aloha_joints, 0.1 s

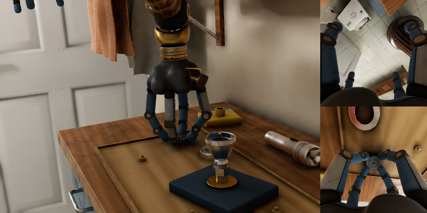R joints 12 88 -113 77 93 -67 -88, 731 28 31, 0 0 -100, -89 46 0, 40, tips 0 -30 179, 30 0 179, 0 30 179, -30 0 179. L joints -29 104 75 140 -107 -92 -7, 382 454 348, 7 -4 -100, 27 -96 5, 195, tips 0 110 179, 110 0 179, 0 -110 179, -110 0 179. Torso joints 390. Camera 519 -906 355, 18 95 -26, 98 -20 -7
[-0.505, 1.811, 1.308, 2.437, -1.872, -1.614, -0.115, 1.00, 0.000, 0.110, 0.179, 0.110, 0.000, 0.179, 0.000, -0.110, 0.179, -0.110, 0.000, 0.179, 0.217, 1.532, -1.966, 1.347, 1.620, -1.175, -1.539, 0.21, 0.000, -0.030, 0.179, 0.030, 0.000, 0.179, 0.000, 0.030, 0.179, -0.030, 0.000, 0.179, 0.390]

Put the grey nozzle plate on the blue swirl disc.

[-0.505, 1.811, 1.308, 2.437, -1.872, -1.614, -0.115, 1.00, 0.000, 0.110, 0.179, 0.110, 0.000, 0.179, 0.000, -0.110, 0.179, -0.110, 0.000, 0.179, 0.217, 1.532, -1.966, 1.347, 1.620, -1.175, -1.539, 0.13, 0.000, -0.031, 0.179, 0.025, 0.000, 0.179, 0.000, 0.029, 0.179, -0.030, 0.000, 0.178, 0.390]
